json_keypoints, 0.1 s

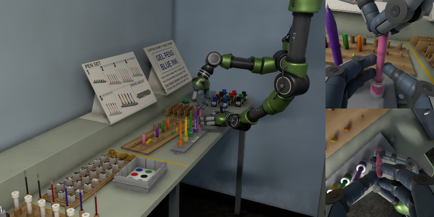R 531 23 993, -2 -1 -100, -57 -82 2, 0, tips 0 -10 145, 12 9 147, -12 5 146. L 529 19 925, 98 -1 -17, -1 -100 0, 7, tips 0 12 145, 12 -12 147, -12 -11 147. Base. Camera -95 1711 1545, 42 -85 -30, -90 -44 0
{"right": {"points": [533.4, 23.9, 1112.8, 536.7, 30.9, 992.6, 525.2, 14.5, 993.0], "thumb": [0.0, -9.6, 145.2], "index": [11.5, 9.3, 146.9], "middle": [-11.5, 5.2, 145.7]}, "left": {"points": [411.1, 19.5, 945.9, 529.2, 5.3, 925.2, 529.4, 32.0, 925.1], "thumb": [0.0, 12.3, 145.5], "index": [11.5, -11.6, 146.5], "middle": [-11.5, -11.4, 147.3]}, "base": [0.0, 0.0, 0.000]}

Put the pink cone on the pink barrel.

{"right": {"points": [532.4, 23.7, 1112.3, 540.6, 30.5, 992.3, 524.3, 18.0, 992.2], "thumb": [0.0, -6.4, 144.0], "index": [11.5, 4.2, 145.0], "middle": [-11.5, 5.1, 145.7]}, "left": {"points": [411.2, 19.6, 945.8, 529.3, 8.8, 925.2, 529.4, 28.8, 925.1], "thumb": [0.0, 7.8, 143.9], "index": [11.5, -7.8, 145.0], "middle": [-11.5, -7.5, 145.9]}}
